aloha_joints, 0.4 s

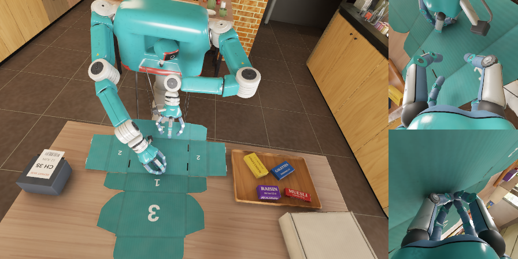R joints 70 0 -54 30 87 -48 -26, 600 95 871, 21 63 -75, 56 55 62, 3, tips 0 -7 122, 10 0 123, 0 9 123, -11 0 124. L joints 75 39 -78 115 -131 88 9, 460 105 943, 49 4 -87, 9 -100 1, 57, tips 0 35 123, 34 0 123, 0 -35 123, -46 0 124. Torso joints 479. Base. Camera 1035 166 1636, -66 5 -75, -8 99 13
[1.314, 0.676, -1.369, 2.010, -2.278, 1.529, 0.155, 0.45, 0.000, 0.035, 0.123, 0.034, 0.000, 0.123, 0.000, -0.035, 0.123, -0.046, 0.000, 0.124, 1.226, 0.007, -0.935, 0.516, 1.516, -0.831, -0.449, 0.02, 0.000, -0.007, 0.122, 0.010, 0.000, 0.123, 0.000, 0.009, 0.123, -0.011, 0.000, 0.124, 0.479, 0.000, 0.000, 0.000]

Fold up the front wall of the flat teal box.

[1.319, 0.630, -1.306, 1.631, -1.987, 1.405, -0.185, 0.30, 0.000, 0.024, 0.120, 0.018, 0.000, 0.119, 0.000, -0.018, 0.119, -0.029, 0.000, 0.121, 1.215, -0.016, -0.924, 0.467, 1.529, -0.820, -0.494, 0.20, 0.000, -0.030, 0.129, 0.009, 0.000, 0.123, 0.000, 0.009, 0.123, -0.011, 0.000, 0.124, 0.478, 0.000, 0.000, 0.000]
